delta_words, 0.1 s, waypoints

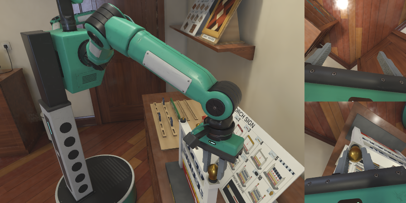R 142 408 396, 0 100 0, -72 0 70, 29. L -377 272 1685, 0 100 0, -67 0 74, 110. Base. Camera 705, -2 44 90, 100 5 0

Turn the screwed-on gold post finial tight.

R up 1 near 1 cw 37 close 5 L right 0 tipaway 0 B500501500
